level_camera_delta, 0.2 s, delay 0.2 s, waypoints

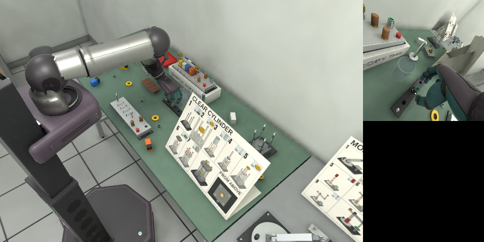R -46 940 979, 3 100 -3, 84 -4 -55, 41, tips 15 19 124, 24 75 125, 6 75 126, -10 40 66, -21 39 59. Base. Camera 1009, 0 75 66, 100 0 0

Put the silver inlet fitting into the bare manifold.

R501506500500499499501t500500500i500500501m499500500r500500500l501501500
